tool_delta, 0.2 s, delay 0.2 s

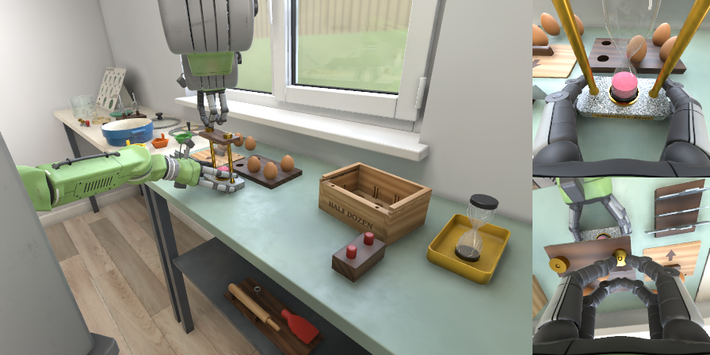R -163 210 844, -1 100 0, -58 0 82, 9, tips 16 -12 145, 18 13 145, -18 5 143, -18 -5 143. L -158 360 791, 67 42 61, 68 0 -73, 102, tips 19 64 149, 18 -54 151, -18 -72 146, -18 80 143. Base. Camera 390, -2 43 90, 100 4 0

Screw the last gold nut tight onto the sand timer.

R501499501501500501533t502482502i500517501m500521504r500479504 L500498500501500499486t500499500i500504500m500505501r500492503 B500500500
